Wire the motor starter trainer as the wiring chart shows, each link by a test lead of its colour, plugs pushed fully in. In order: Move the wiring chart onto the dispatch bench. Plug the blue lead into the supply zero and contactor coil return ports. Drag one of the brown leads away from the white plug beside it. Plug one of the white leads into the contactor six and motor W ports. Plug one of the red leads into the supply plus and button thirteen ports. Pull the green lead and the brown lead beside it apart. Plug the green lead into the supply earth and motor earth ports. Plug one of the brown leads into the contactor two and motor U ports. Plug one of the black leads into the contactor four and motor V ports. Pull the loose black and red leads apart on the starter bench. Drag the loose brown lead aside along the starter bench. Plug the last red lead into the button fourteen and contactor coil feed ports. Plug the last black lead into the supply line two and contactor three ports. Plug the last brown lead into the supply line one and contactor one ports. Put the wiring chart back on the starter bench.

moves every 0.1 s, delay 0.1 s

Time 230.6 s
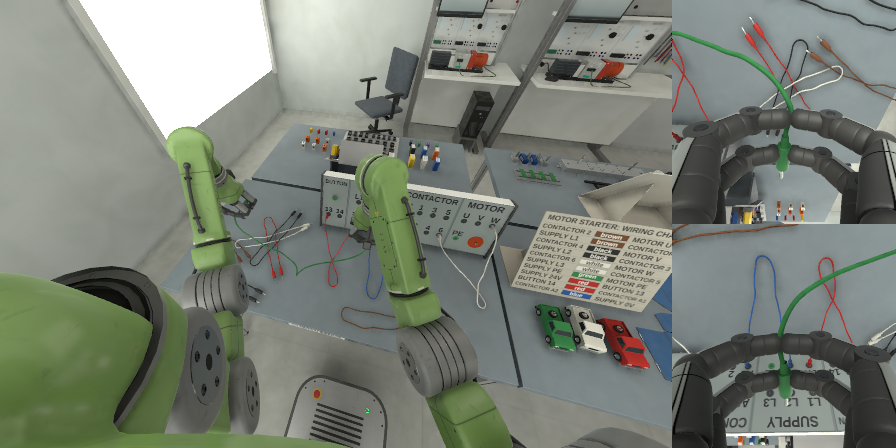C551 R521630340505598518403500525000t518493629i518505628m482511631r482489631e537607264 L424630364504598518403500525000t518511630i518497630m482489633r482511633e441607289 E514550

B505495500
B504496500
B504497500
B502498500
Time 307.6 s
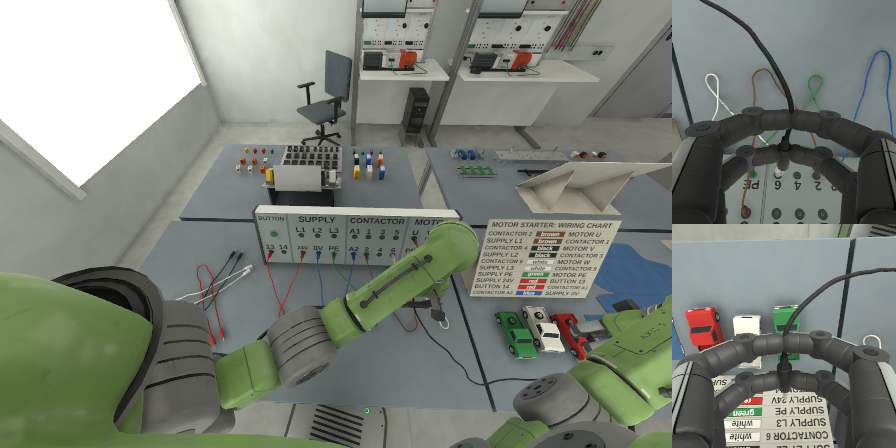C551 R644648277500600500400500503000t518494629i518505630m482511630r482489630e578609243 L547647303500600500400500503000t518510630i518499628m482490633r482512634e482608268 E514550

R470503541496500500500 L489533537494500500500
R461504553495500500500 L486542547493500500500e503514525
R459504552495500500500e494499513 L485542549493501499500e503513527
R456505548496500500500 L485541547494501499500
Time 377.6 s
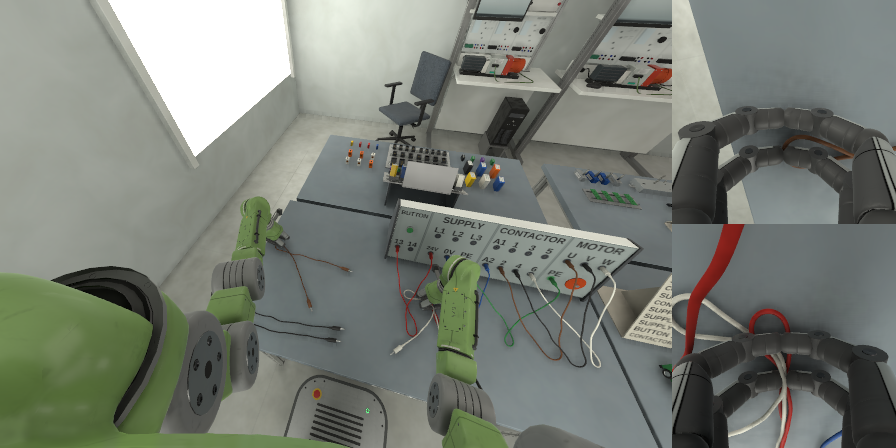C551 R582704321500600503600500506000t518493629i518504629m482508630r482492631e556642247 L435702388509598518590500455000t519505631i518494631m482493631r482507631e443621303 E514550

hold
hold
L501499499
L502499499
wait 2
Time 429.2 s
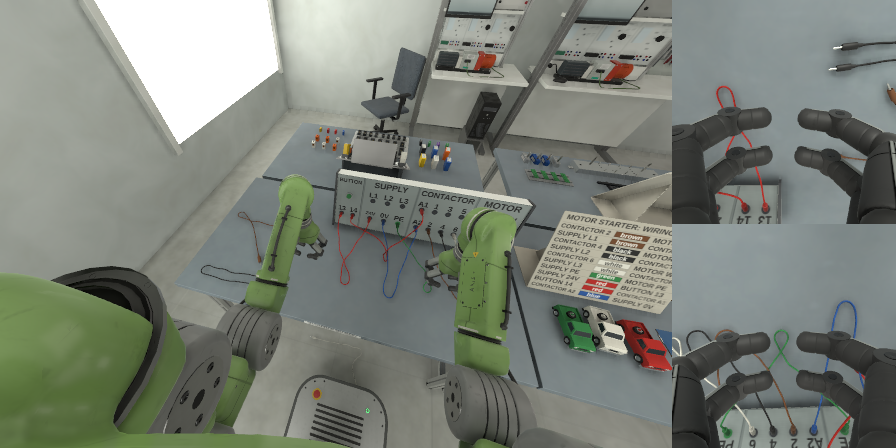C551 R576656319501600501404501529020t519482631i518518630m482518630r482482630e555615249 L474655345500600500404500527019t518518631i518482631m482483631r482517631e459616275 E514550

B489501501
B489501500
B490501501
B491501501
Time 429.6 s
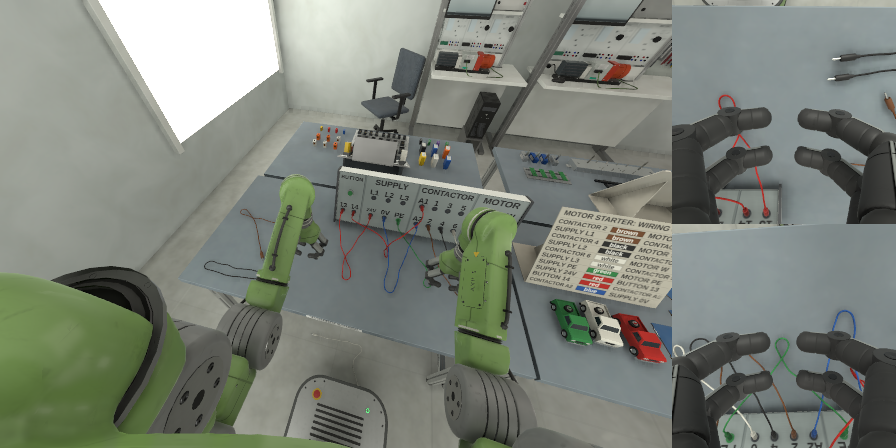C551 R576656320501600501404500529020t519482631i518518630m482518630r482482630e556615250 L475655346500600500404500527019t518518631i518482631m482483631r482517631e459616276 E514550

B492500501
B492500501
B493500501
B494499500
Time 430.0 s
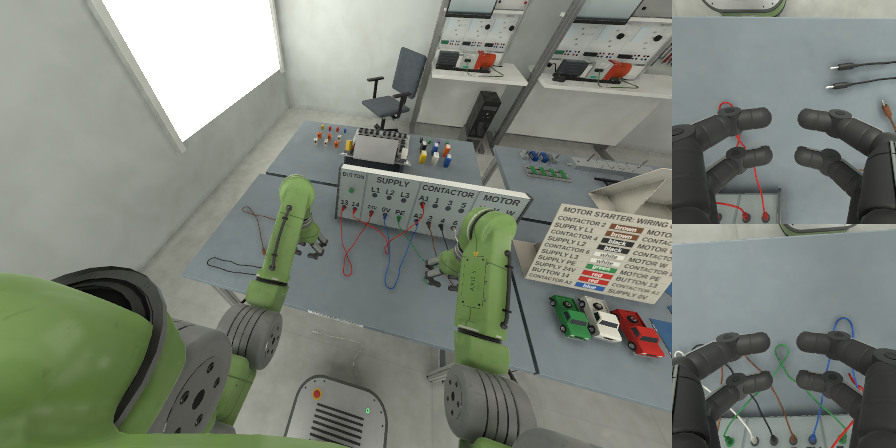C551 R576656320501600501404500529020t519482631i518518630m482518630r482482630e555615249 L474655345500600500404500527019t518518631i518482631m482483631r482517631e459616275 E514550

B495499500
B495499499
B496499499
hold
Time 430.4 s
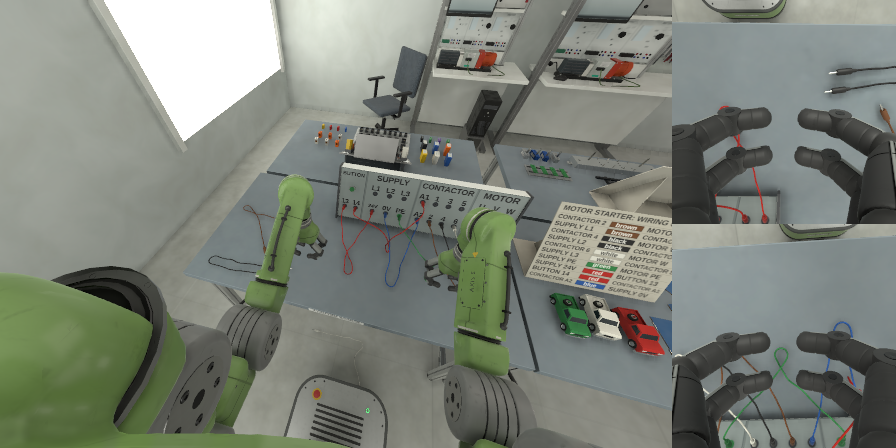C551 R575656319501600501404500529020t519482631i518518630m482518630r482482630e554614248 L473655345500600500404500527019t518518631i518482631m482483631r482517631e457616274 E514550

B498498499
B492499499
B481499499
B468500499
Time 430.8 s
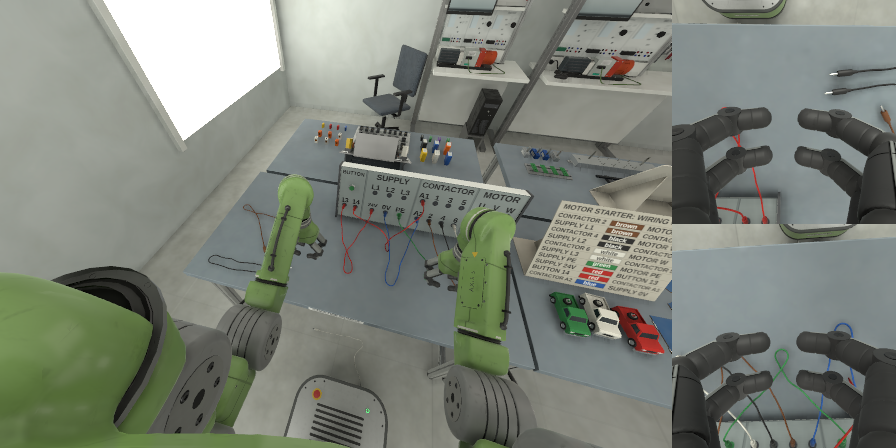C551 R575656318500600500404500529020t519482631i518518630m482518630r482482630e553614246 L473656344500600499404500527019t518518631i518482631m482483631r482517631e457615272 E514550

B457500499
L498497492 B447500500
B440500500
B435500500
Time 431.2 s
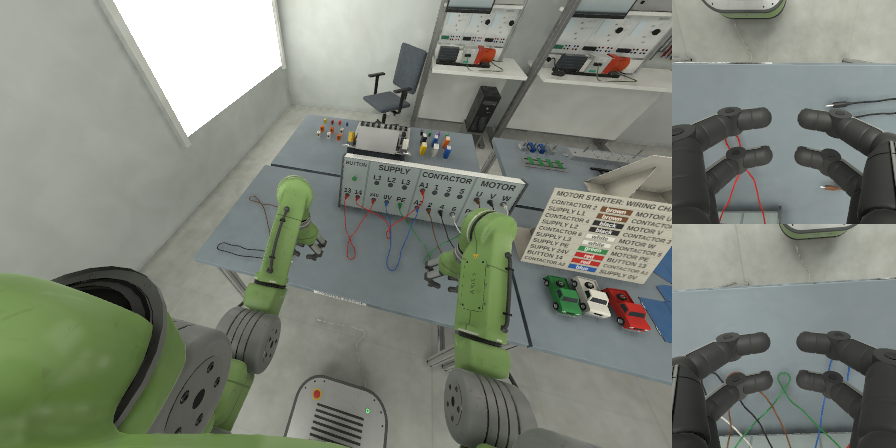C551 R575656318501600501404500529020t519482631i518518630m482518630r482482630e554614248 L473655344500600500404500527019t518518631i518482631m482483631r482517631e458615274 E514550

B434500500
B435500500
B440500500
B446500500
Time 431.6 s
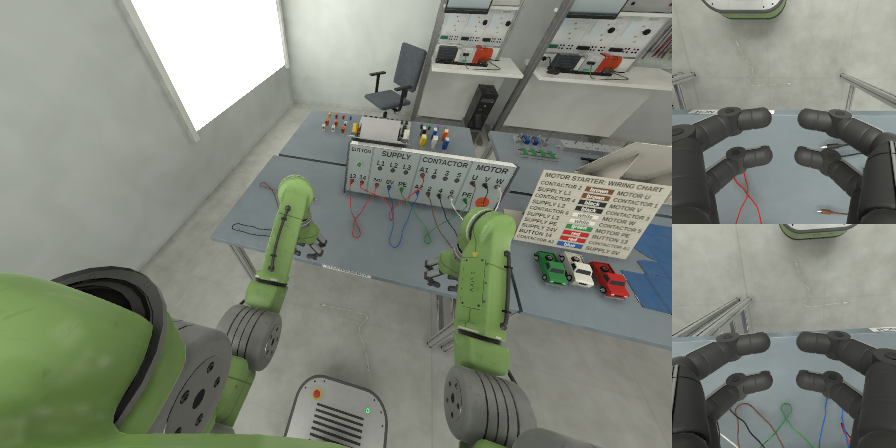C551 R575656319501600501404500529020t519482631i518518630m482518630r482482630e555614251 L473656345500600500404500527019t518518631i518482631m482483631r482517631e458616277 E514550

B456500500
B466500500
B479500500
hold
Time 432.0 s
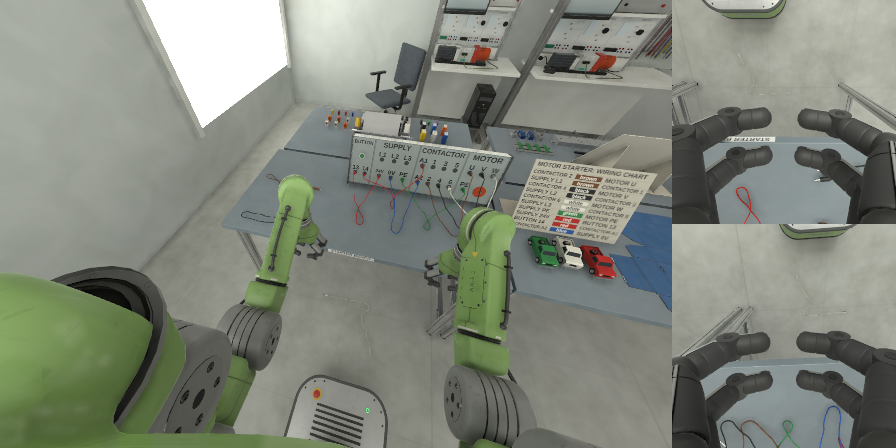C551 R575656320501600501404500529020t519482631i518518630m482518630r482482630e555615251 L474655346500600500404500527019t518518631i518482631m482483631r482517631e458616277 E514550

hold
B500500500
R500502501 L500502501
R499502497e500503500 L499502497e500503500
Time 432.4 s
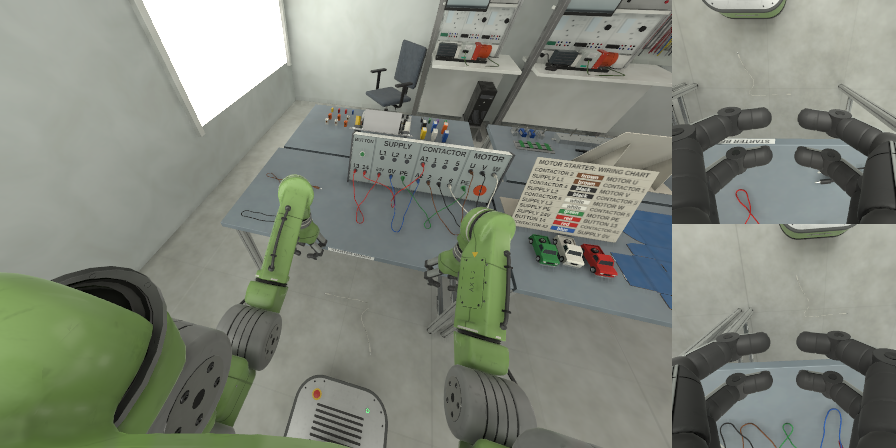C551 R575656319500600500404500529020t519482631i518518630m482518630r482482630e553614246 L473656344500600499404500527019t518518631i518482631m482483631r482517631e457616272 E514550

R499503494e500507500 L499504494e500507500
R499508496e500511501 L499508496e500511501
R500513499e500514501 L500513499e500514502
R500517502e500517501 L500517502e500516502
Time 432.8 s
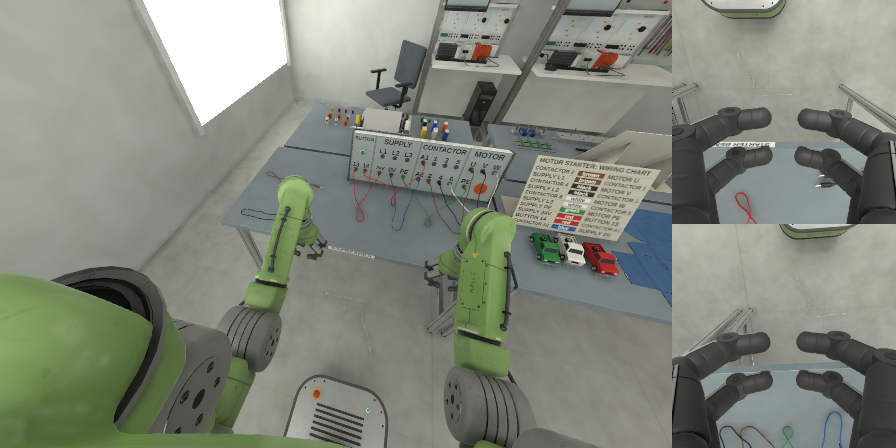C551 R575656319501600501404500529020t519482631i518518630m482518630r482482630e554614248 L473655345500600500404500527019t518518631i518482631m482483631r482517631e457615274 E514550

R500520502e500519501 L500520501e500519501
R500523500e500522500 L500522500e500522499
R500524498e500524499 L500524498e500525499
R500525497e500526499 L500525497e500526500
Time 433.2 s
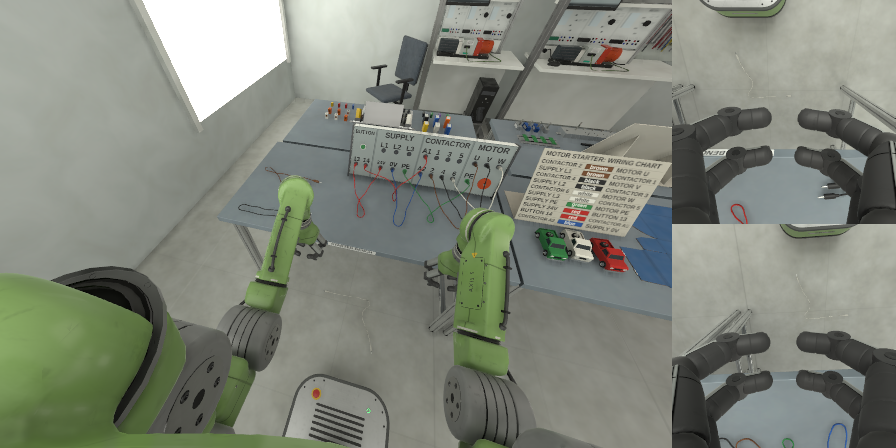C551 R575657319501600500404500529020t519482631i518518630m482518630r482482630e554613247 L473656345500600499404500527019t518518631i518482631m482483631r482517631e457615273 E514550

R499525498e500526500 L499525498e500526500
R500525499e500525500 L500525499e500524501
R500522500e500523501 L500523500e500523501
R500522500e500523500 L500523500e500523500
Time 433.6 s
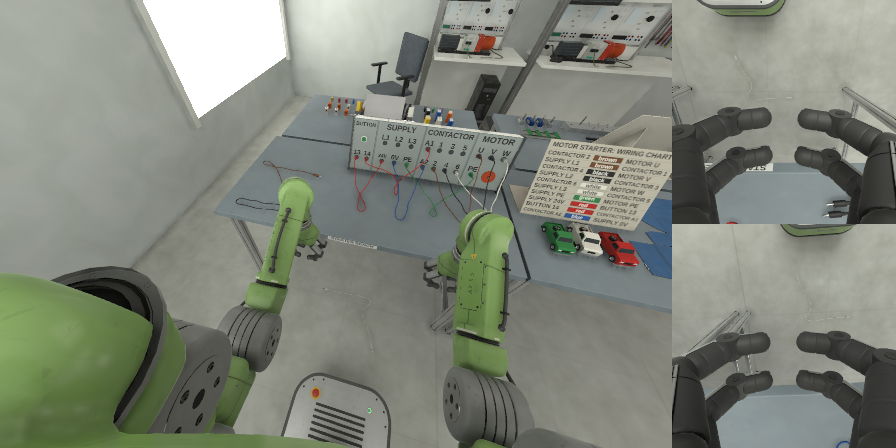C551 R575658319501600501404500529020t519482631i518518630m482518630r482482630e554614247 L473657345500600500404500528019t518518631i518482631m482483631r482517631e457616273 E514550

R500522499e500523500 L499522499e500523500
R500522498e500523500 L499522498e500523500
R500522498e500523500 L500522499e500523500
R499521499e500522501 L500521499e500522501
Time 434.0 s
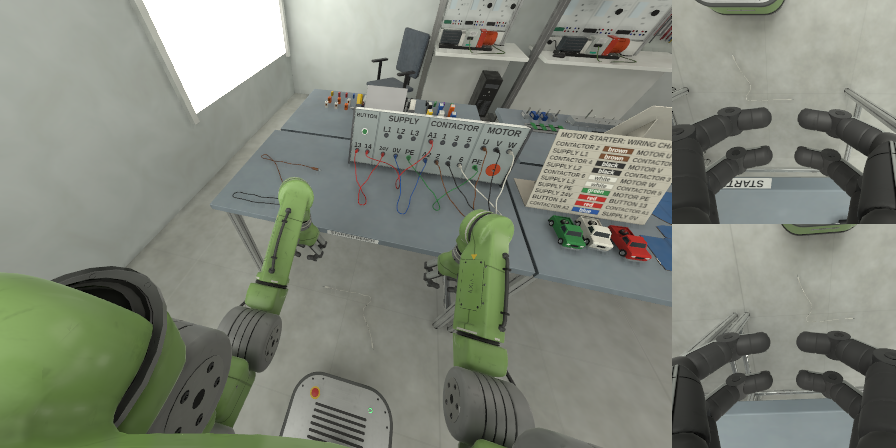C551 R575658319501600501404500529020t519482631i518518630m482518630r482482630e554614247 L473657345500600500404500527019t518518631i518482631m482483631r482517631e457616273 E514550

R499522500e500522501 L500521499e500522501
R500521500e500521501 L500520499e500521501
R500520499e500521500 L500520499e500521501
R500519499e500520500 L500519500e500520501
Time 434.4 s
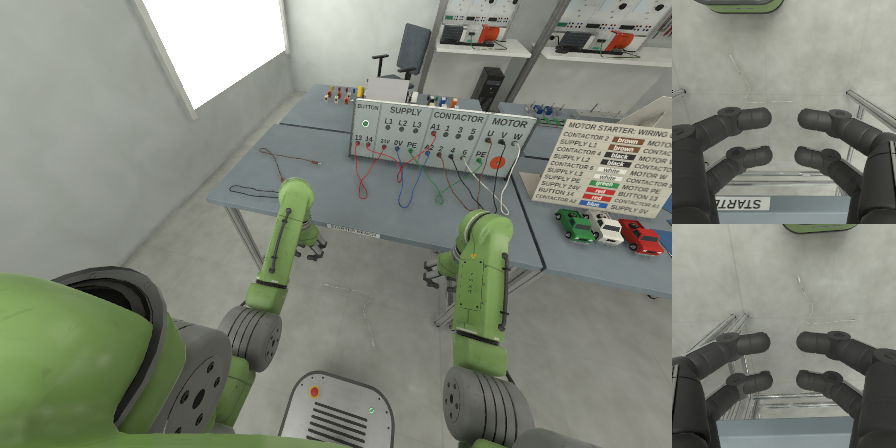C551 R575658319501600500404500529020t519482631i518518630m482518630r482482630e554614247 L473657345500600499404500527019t518518631i518482631m482483631r482517631e457616273 E514550

R500520499e500521500 L500520499e500520501
R500520499e500521500 L499520499e500520500
R500520499e500521500 L499520499e500521500
R499520499e500520500 L500520499e500521501
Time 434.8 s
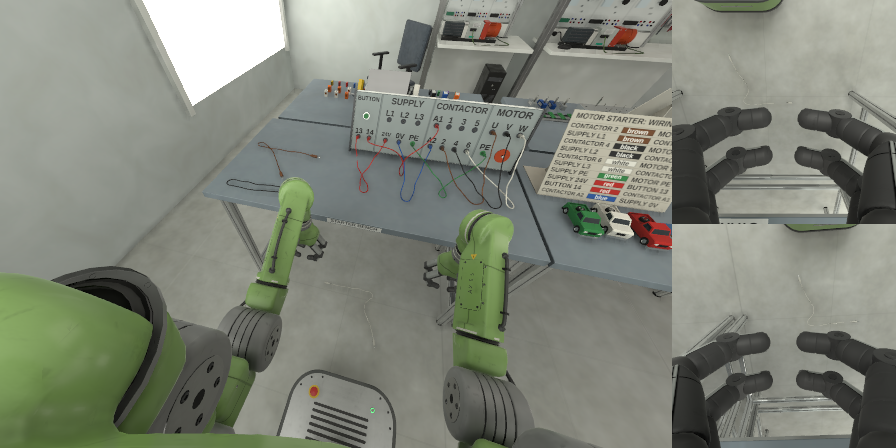C551 R575658319501600501404500529020t519482631i518518630m482518630r482482630e554615247 L473657345500600500404500527019t518518631i518482631m482483631r482517631e457616273 E514550

R499520499e500520500 L500520499e500521501
R500519499e500520500 L500519499e500520500
R500519499e500520500 L500519499e500520500
R500519499e500520501 L500519499e500520501
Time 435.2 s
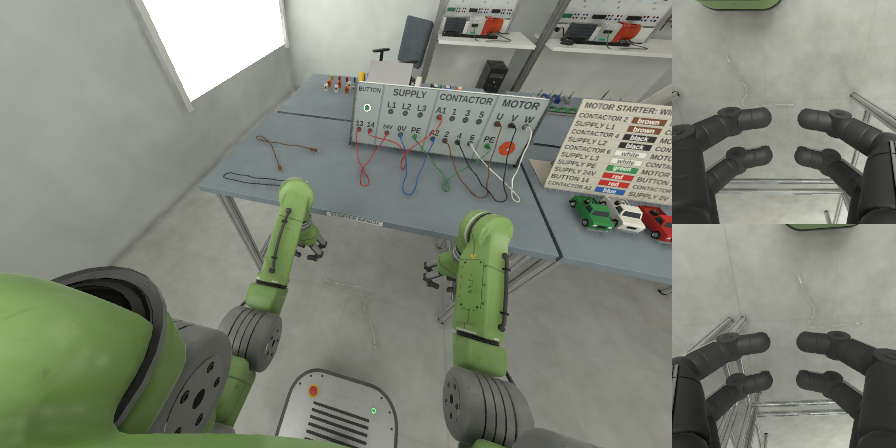C551 R575658319501600501404500529020t519482631i518518630m482518630r482482630e554615247 L473657345500600500404500527019t518518631i518482631m482483631r482517631e457616273 E514550

R500519499e500520501 L500519500e500520501
R500519499e500520501 L500519500e500520501
R500519499e500520500 L500519499e500519500
R500519499e500519500 L499519499e500519500
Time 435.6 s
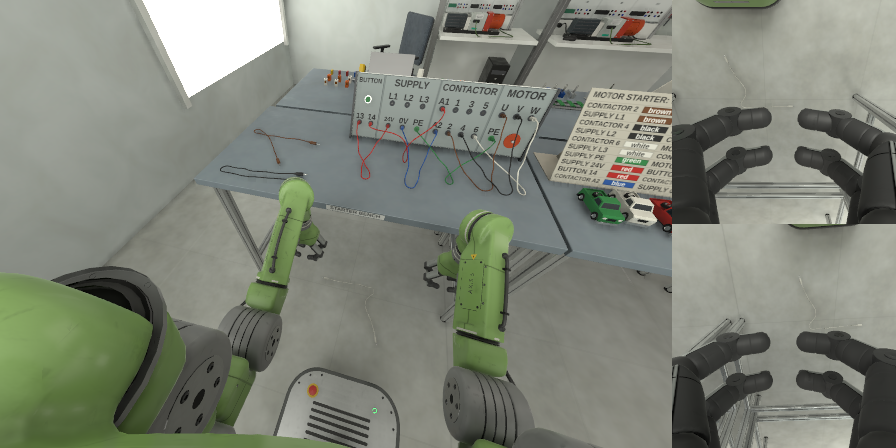C551 R575658319501600500404500529020t519482631i518518630m482518630r482482630e554615247 L473657345500600500404500527019t518518631i518482631m482483631r482517631e457616273 E514550

R500518499e500519501 L499518499e500519500
R499519500e500520501 L500519499e500520500
R499519500e500520501 L500518499e500520500
R500519499e500519500 L500519499e500519501
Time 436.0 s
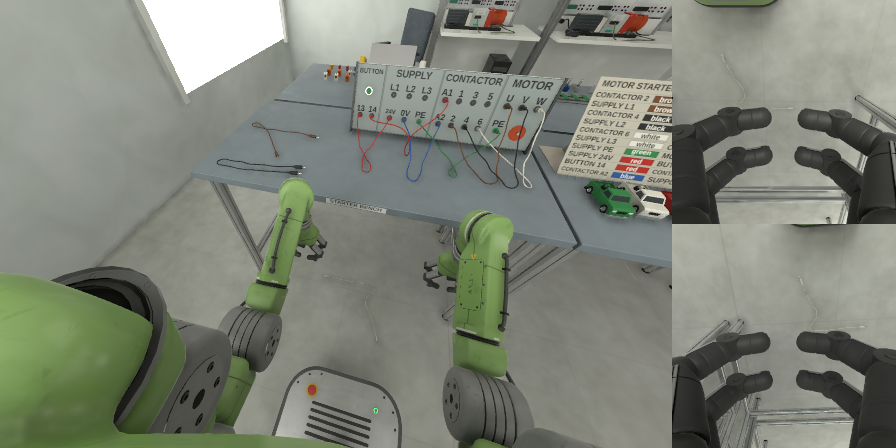C551 R575658319501600501404500529020t519482631i518518630m482518630r482482630e554615247 L473658345500600500404500527019t518518631i518482631m482483631r482517631e457616273 E514550

R500517499e500518500 L500517500e500518501
R500517499e500518500 L500518499e500518500
R500517499e500518500 L500517499e500518500
R500517499e500518500 L500517499e500518500
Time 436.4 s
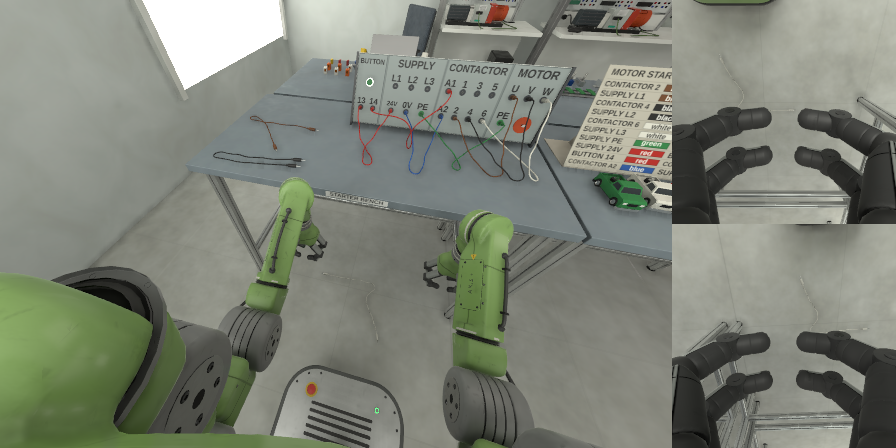C551 R575658319501600501404500529020t519482631i518518630m482518630r482482630e554615247 L473658345500600500404500527019t518518631i518482631m482483631r482517631e457616273 E514550

R500518500e500518500 L500517500e500518501
R500517500e500518501 L500517500e500518500
R500517499e500518500 L499518499e500518500
R500516499e500518500 L499517499e500517500
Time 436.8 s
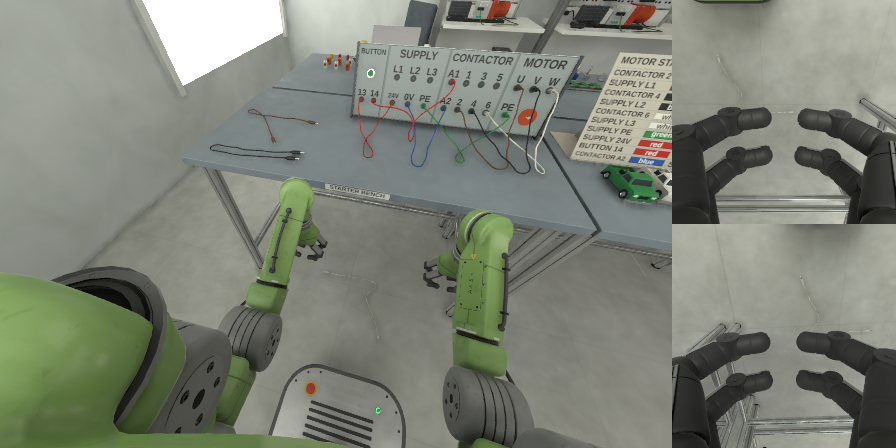C551 R575658319501600501404500529020t519482631i518518630m482518630r482482630e554615247 L473657345500600500404500527019t518518631i518482631m482483631r482517631e457616273 E514550

R499517499e500517500 L500516499e500517500
R499515499e500516500 L500515499e500516501
R500513499e501515501 L500512499e501515501
R500509500e501512502 L500509499e501512502
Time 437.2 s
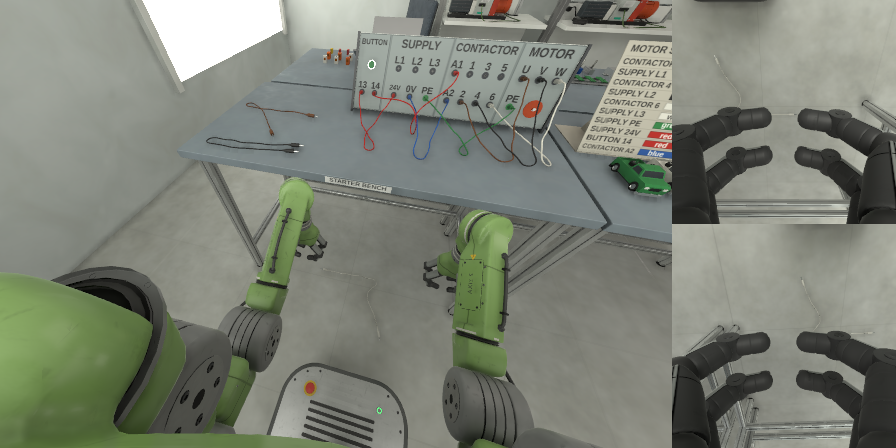C551 R575658319501600501404500529020t519482631i518518630m482518630r482482630e554615247 L473657345500600500404500527019t518518631i518482631m482483631r482517631e457616273 E514550

R500505500e501508501 L500505500e501508501
R500502499e500502500 Le500503500
Re500501500 Le500501501
hold
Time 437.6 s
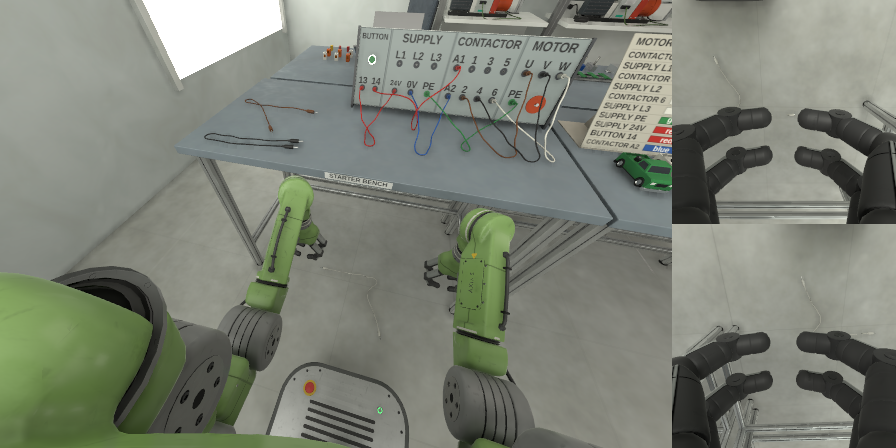C551 R575657319501600501404500529020t519482631i518518630m482518630r482482630e554616247 L473656345500600500404500527019t518518631i518482631m482483631r482517631e457617273 E514550

hold
L500500499
hold
R500501499 L500502499
R500504499e500505500 L500505499e500505500
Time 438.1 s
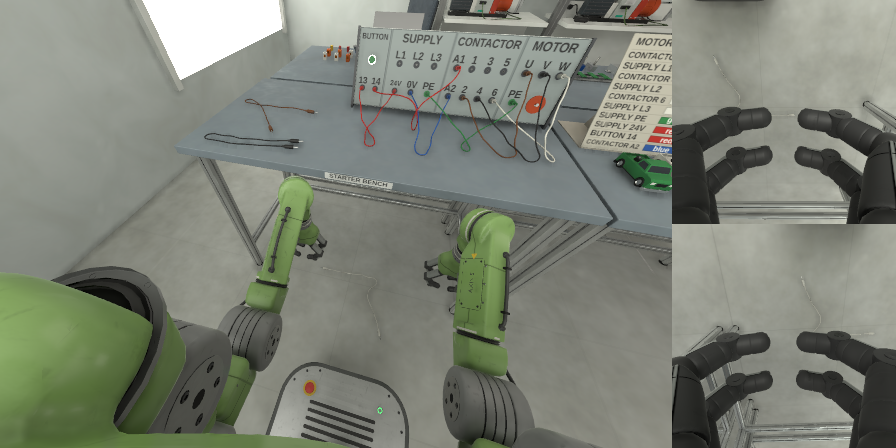C551 R575657319501600501404500529020t519482631i518518630m482518630r482482630e554616247 L473656345500600500404500527019t518518631i518482631m482483631r482517631e457617273 E514550

R499508500e500509500 L500508500e500509500
R499512500e500513501 L500511499e500513501
R500514500e500515500 L500514499e500515500
R500518499e500518500 L499518499e500518500
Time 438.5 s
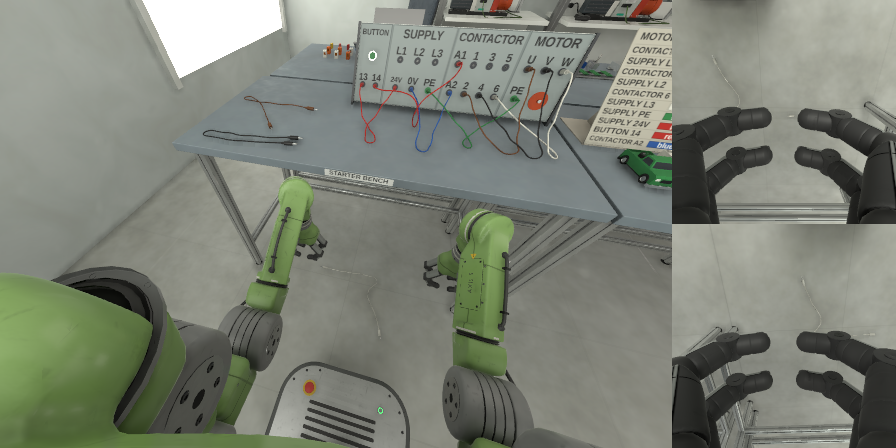C551 R575657319501600501404500529020t519482631i518518630m482518630r482482630e554615247 L473657345500600500404500527019t518518631i518482631m482483631r482517631e457616273 E514550

R500520499e500521500 L499521500e500520500
R500524499e500523500 L500523500e500523500
R500526500e500525500 L500526499e500526500
R500526499e500526500 L500526499e500526500
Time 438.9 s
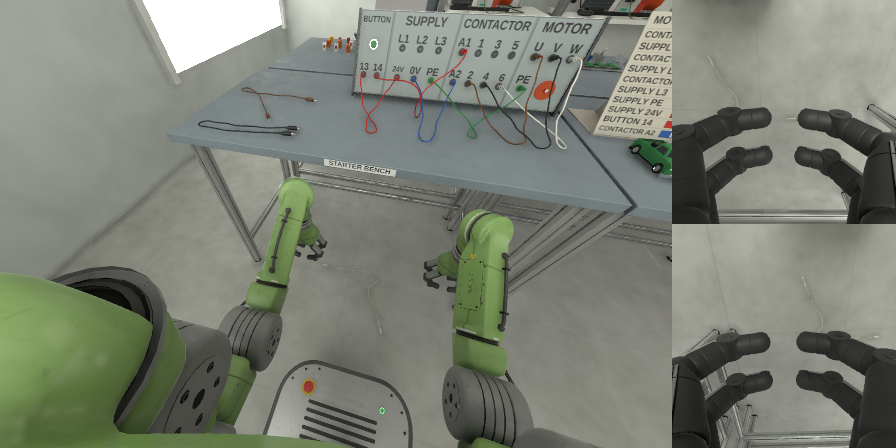C551 R575658319501600500404500529020t519482631i518518630m482518630r482482630e554615247 L473657345500600500404500527019t518518631i518482631m482483631r482517631e457616273 E514550

R500523499e500525500 L500524499e500524500
R500522499e500523500 L500522500e500523500
R499522500e500522500 L500522499e500523500
R499522500e500522500 L500522499e500523500
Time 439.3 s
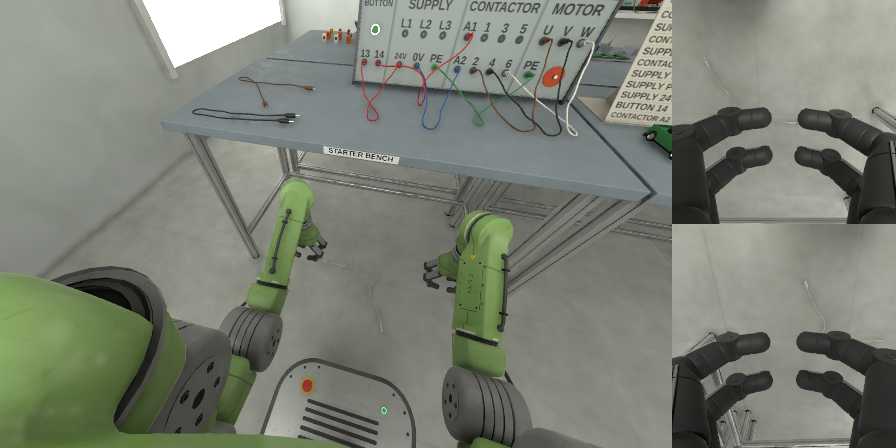C551 R575658319501600501404500529020t519482631i518518630m482518630r482482630e554615247 L473658345500600500404500527019t518518631i518482631m482483631r482517631e457617273 E514550

R500521500e500522500 L500521499e500522500
R500522499e500523500 L500521500e500522501
R500522499e500523500 L500522500e500523501
R500523499e500524500 L500523500e500523500
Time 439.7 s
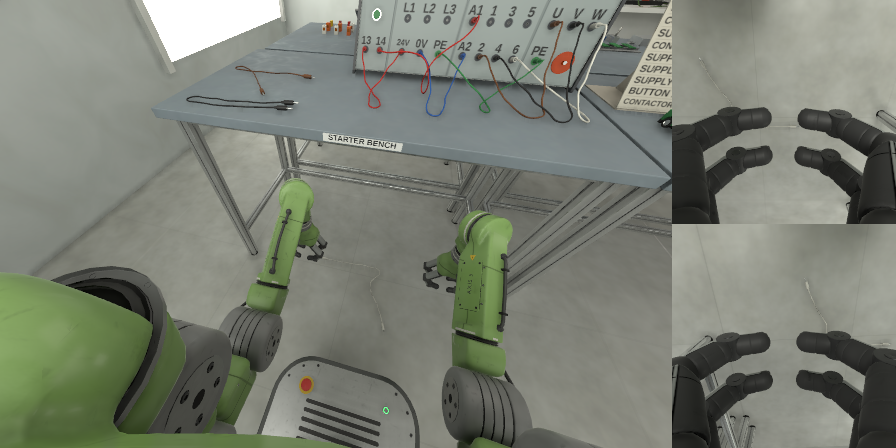C551 R575659319501600501404500529020t519482631i518518630m482518630r482482630e554615247 L473658345500600500404500527019t518518631i518482631m482483631r482517631e457617273 E514550

R500522500e500522500 L500522499e500522500
R500520500e500521500 L500520499e500521500
R500519499e500520500 L500519499e500521500
R500520499e500521500 L500520500e500521500
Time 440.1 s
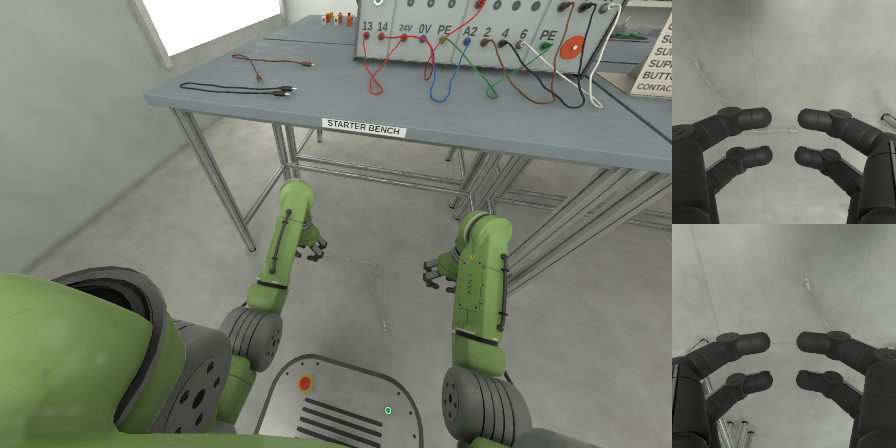C551 R575659319501600501404500529020t519482631i518518630m482518630r482482630e554616247 L473658345500600500404500527019t518518631i518482631m482483631r482517631e457617273 E514550

R500520499e500521500 L499520500e500521500
R500520500e500521500 L499520500e500521500
R500520500e500521500 L500520499e500521500
R500522500e500522500 L500522499e500522500
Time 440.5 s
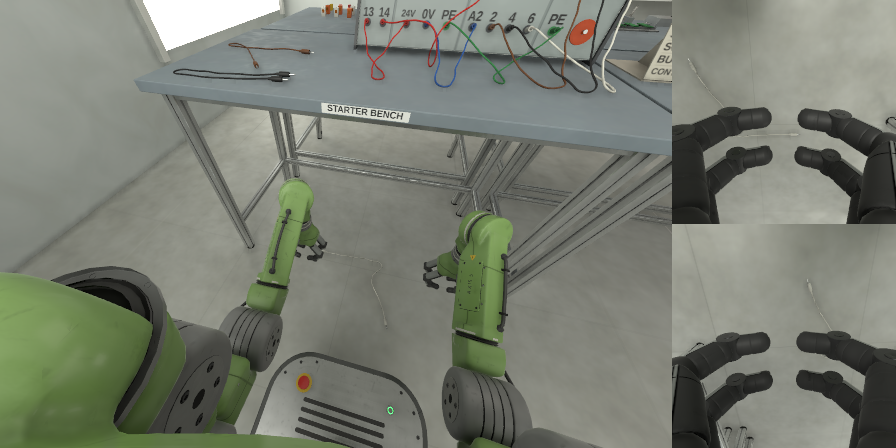C551 R575659319501600501404500529020t519482631i518518630m482518630r482482630e554616247 L473658345500600500404500527019t518518631i518482631m482483631r482517631e457617273 E514550

R500522499e500522500 L500521500e500522500
R500520499e500521500 L500520500e500521500
R500519500e500521500 L500519500e500520500
R499519500e500520500 L500520499e500520500
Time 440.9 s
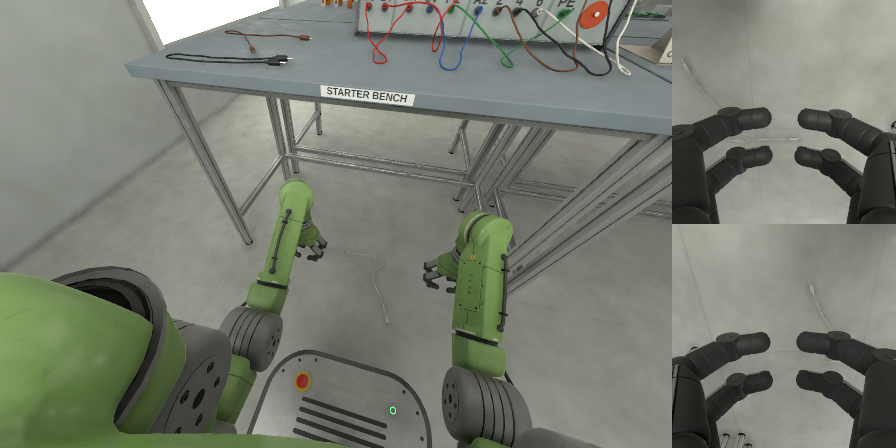C551 R575659319501600501404500529020t519482631i518518630m482518630r482482630e554616247 L473658345500600500404500527019t518518631i518482631m482483631r482517631e457617273 E514550

R499519500e500520500 L500519499e500520500
R500519499e500520500 L500519499e500520500
R500521499e500521500 L500520500e500521500
R500520499e500520500 L500520500e500520500
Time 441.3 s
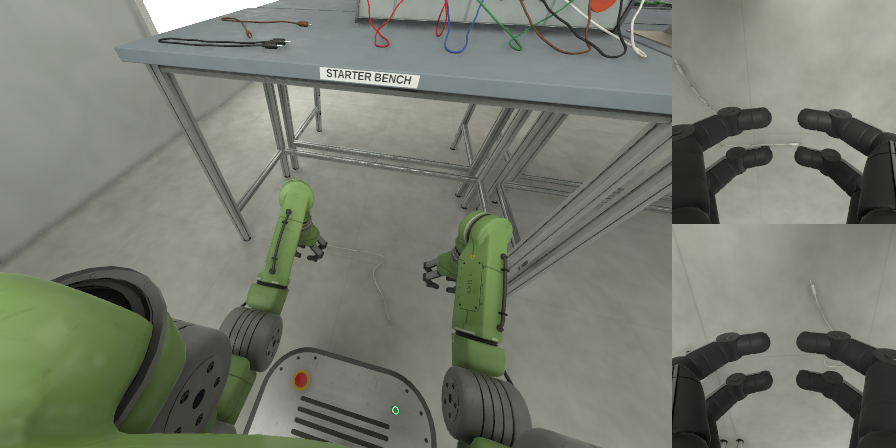C551 R575659319501600501404500529020t519482631i518518630m482518630r482482630e554616247 L473658345500600500404500527019t518518631i518482631m482483631r482517631e457617273 E514550

R500519500e500519500 L500519500e500519500
R500517500e500518500 L500517499e500518500
R500519500e500519500 L500518499e500519500
R500518500e500519500 L500518500e500519500
